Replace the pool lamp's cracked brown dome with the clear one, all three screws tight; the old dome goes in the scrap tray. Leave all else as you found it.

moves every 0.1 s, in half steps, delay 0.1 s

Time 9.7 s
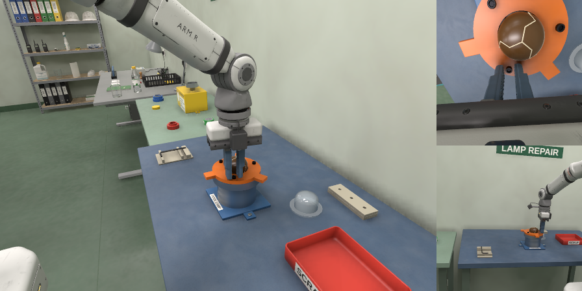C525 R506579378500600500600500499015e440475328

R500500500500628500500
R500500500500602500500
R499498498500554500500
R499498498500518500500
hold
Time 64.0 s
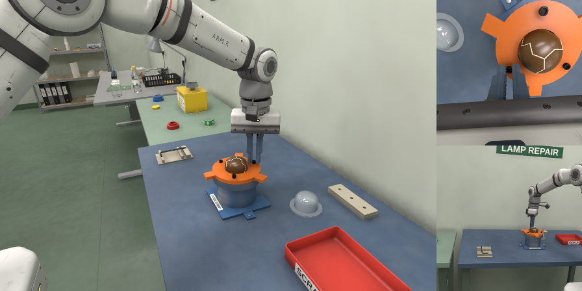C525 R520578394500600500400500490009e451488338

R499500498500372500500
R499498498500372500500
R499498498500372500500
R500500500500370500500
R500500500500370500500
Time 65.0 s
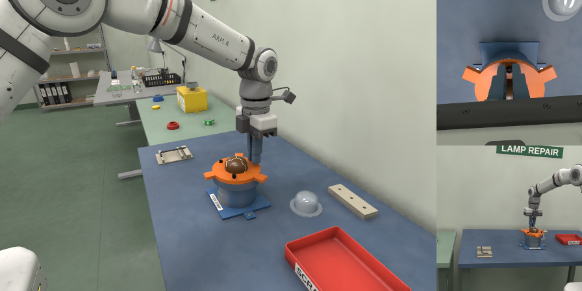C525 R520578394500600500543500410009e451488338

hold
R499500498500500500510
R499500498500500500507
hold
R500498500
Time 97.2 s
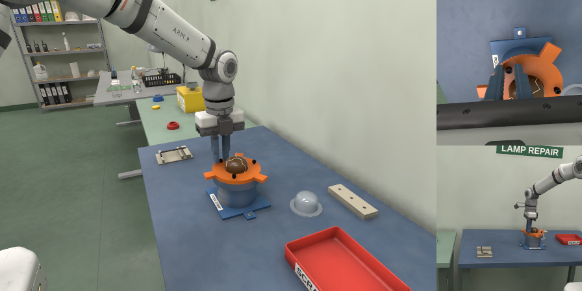C525 R499579398500600500599500513015e439479338

R500500500500620500500
R499500498500580500500
hold
R500500500500506500500
hold
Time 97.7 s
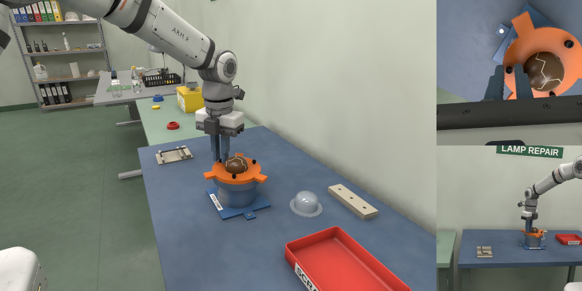C525 R499579398500600500585500447015e439479338

hold
R500500500500500500485
hold
hold
hold
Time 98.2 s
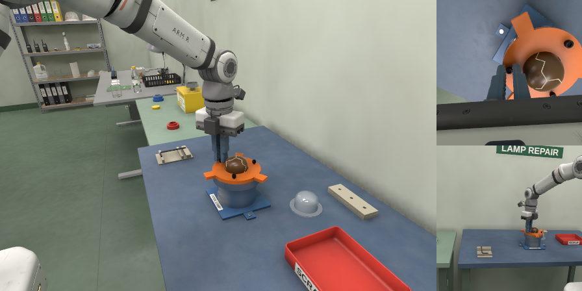C525 R499579398500600500585500447009e439479338

R500498500500472500500
R500498500500424500500
R500498500500388500500
R500498500500374500500
R500498500503372500500
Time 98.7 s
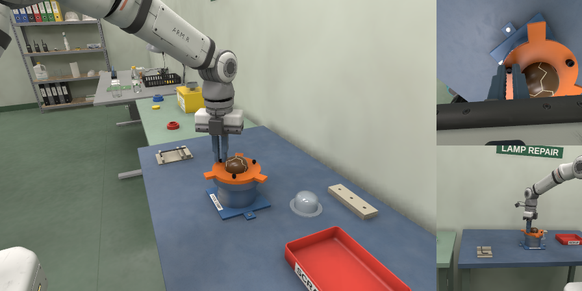C525 R499579398500600500600500499009e439479338

R500498500503370500500
R500498500501370502500
R500498500500372500500
R500498500502372499500
R500498500502372499500
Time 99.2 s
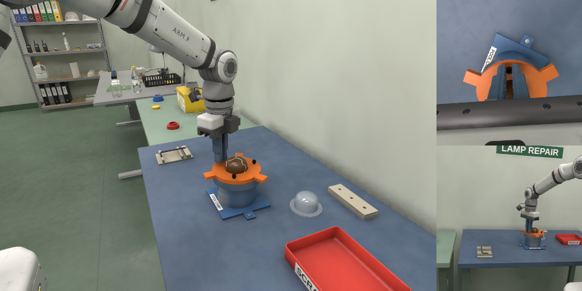C525 R499579398500600500545500589009e439479338

R500498500502370499500
R500498500500370500500
R500498500500370500500
R500498500501372502500
R500498500503372500500
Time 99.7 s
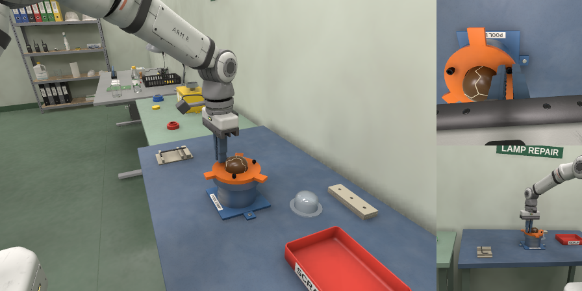C525 R499579398500600500439500579009e439479338

R500498500503372500500
R500498500502370499500
R500500500500370500500
R500500500500372500500
R500500500501372502500
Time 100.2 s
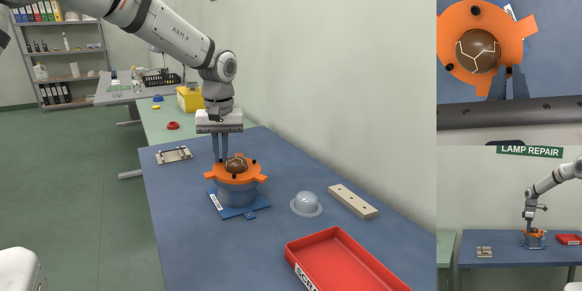C525 R499579398500600500402500479009e439479338

R500498500501372502500
R500498500503370500500
R500498500502370499500
R500500500502370499500
R500500500500372500500
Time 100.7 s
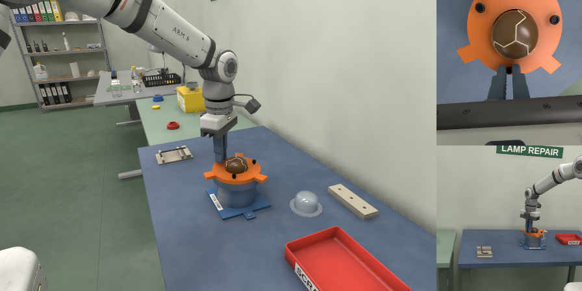C525 R499579398500600500476500403009e439479338

R500500500500372500500
R500500500500398500500
R500500500500446500500
R500500500501484502500
hold
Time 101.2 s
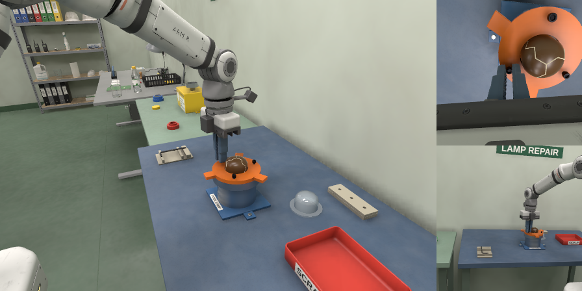C525 R499578398500600500553500415009e439479338

hold
R500500500500500500510
R500500500500500500507
hold
hold
R499498498500508500500
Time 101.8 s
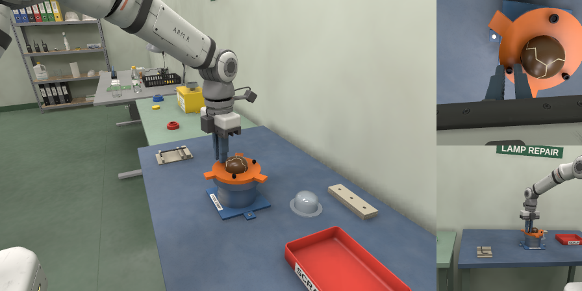C525 R499579398500600500553500415016e439479338

R499498498500550500500
R500498500500596500500
R500500500499622498500
R500500500499628498500
R500500500500628500500
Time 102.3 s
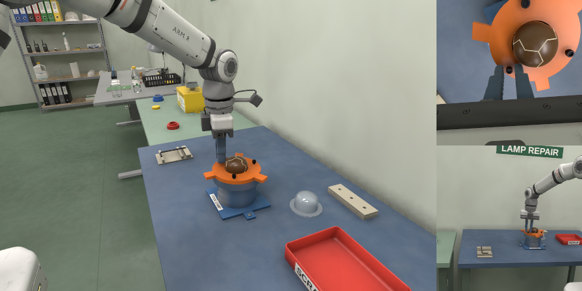C525 R499578398500600500491500400016e439479338

R500500500500630500500
R500500500498630501500
R498500501498628501500
R500500500498628501500
R499500498497628500500
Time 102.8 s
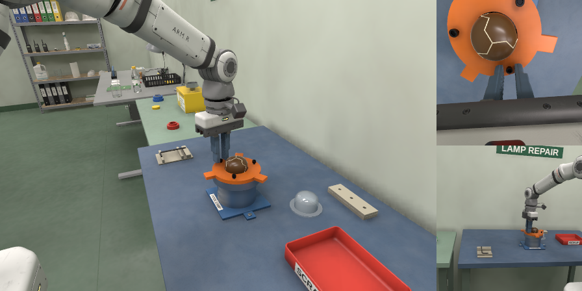C525 R499578398500600500406500465016e439479338

R500498500497630500500
R500498500500630500500
R500500500500630500500
R499500498500628500500
R500500500498628501500
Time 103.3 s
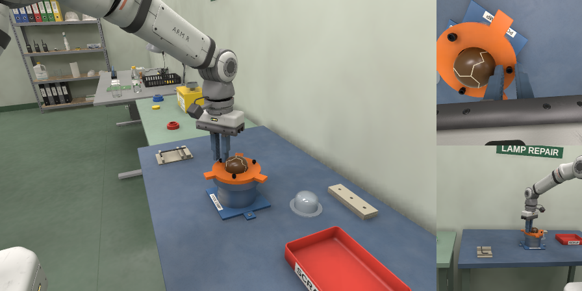C525 R499578398500600500428500570016e439479338

R500500500498628501500
R500500500497630500500
R500500500499630498500
R500498500499628498500
R500498500500628500500
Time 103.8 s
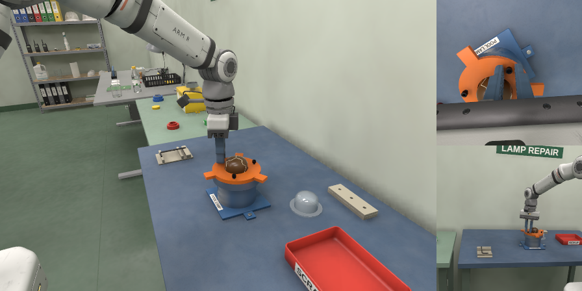C525 R499579398500600500531500595016e439479338

R500500500500628500500
R499500498500630500500
R499500498500630500500
R500498500500630500500
R500500500498628501500
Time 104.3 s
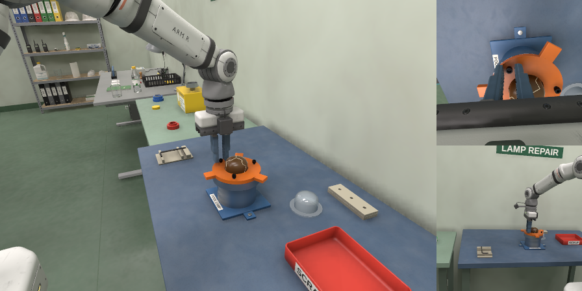C525 R499578398500600501599500513016e439479338

R500500500498620501500
R500500500499578498500
R500498500499534498500
hold
R500500500
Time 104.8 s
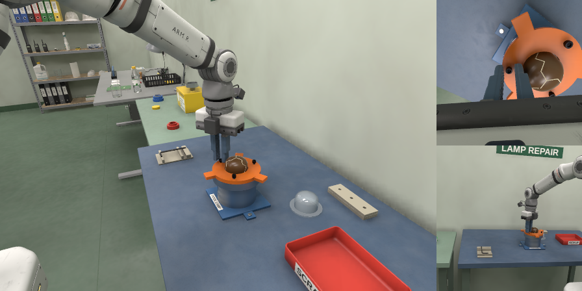C525 R499578398500600500585500447016e439479338

hold
R500500500500498500485
hold
hold
hold
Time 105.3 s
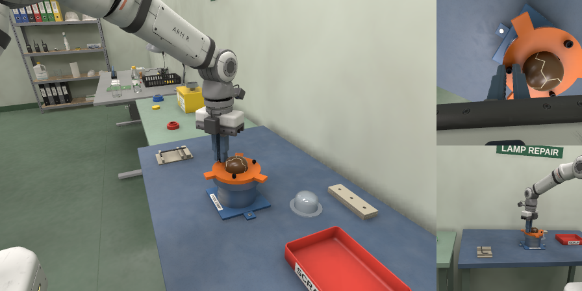C525 R499578398500600500585500447008e439479338

R500500500500476500500
R500500500500432500500
R500500500501396502500
R500500500503382500500
R500500500503380500500
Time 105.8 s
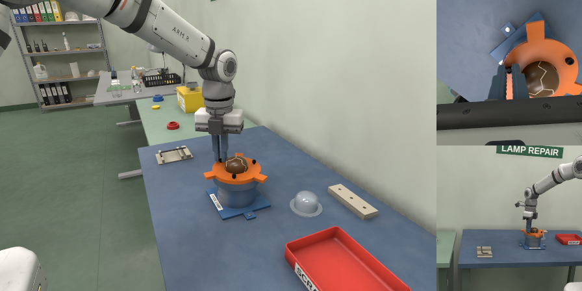C525 R499578398500600500600500495008e439479338

R500500500502380499500
R500500500500380500500
R500500500500378500500
R500500500500378500500
R500500500501380502500
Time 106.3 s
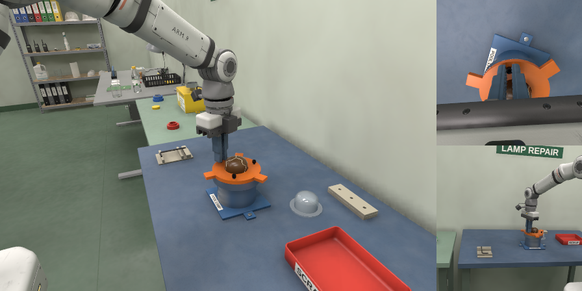C525 R499578398500600500554500584008e439479338

R500500500501380502500
R500500500502380499500
R500500500502380499500
R500500500500380500500
R500500500500380500500
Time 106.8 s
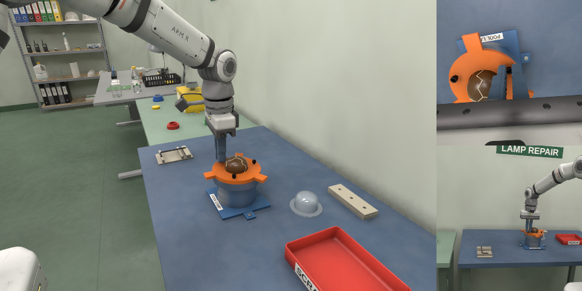C525 R499578398500600500454500589008e439479338

R500500500501380502500
R500500500501380502500
R500500500503380500500
R500500500502378499500
R500500500502378499500
